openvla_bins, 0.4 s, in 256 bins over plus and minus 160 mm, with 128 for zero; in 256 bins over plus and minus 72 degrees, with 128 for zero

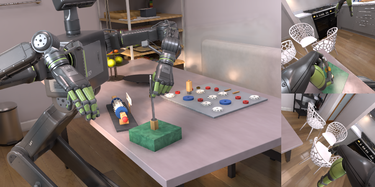R -171 49 1012, 8 95 31, 76 14 -64, 96, tips 15 -12 123, 21 106 124, 4 106 125, -13 107 122, -28 104 102. L 42 13 1344, -37 88 30, -9 -36 93, 8, tips 18 -30 107, 19 -61 108, 6 -45 64, -10 -42 57, -22 -41 52. Base. Camera 604, -8 -95 -30

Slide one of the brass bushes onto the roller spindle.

128 128 128 128 128 128 255 128 128 128 128 128 128 128 128 128 128 128 128 128 128 128 132 181 146 128 128 128 12 128 128 128 128 128 128 128 128 128 128 128 128 128 128 128 128 128 128
